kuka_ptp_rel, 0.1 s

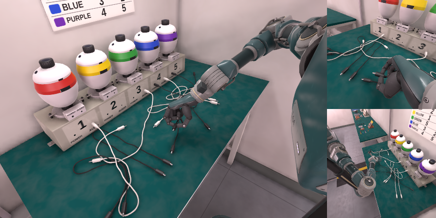R joints 36 78 -70 134 -151 37 -94, 392 -139 67, -3 47 -88, 100 1 -3, 1, tips 18 35 106, 19 57 108, 6 45 63, -10 42 56, -22 41 51. Torso joints 701. Base. Camera 221 305 538, 34 -70 -62, -91 -41 -3

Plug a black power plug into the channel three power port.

PTP_REL {A1 -0.56, A2 -1.84, A3 1.52, A4 -0.56, A5 -2.30, A6 5.76, A7 6.66}
GRIP(0.5)
SET_thumb({thumb_x 0.0, thumb_y 2.2, thumb_z -1.9})
SET_index({index_x 0.4, index_y -2.1, index_z -1.4})
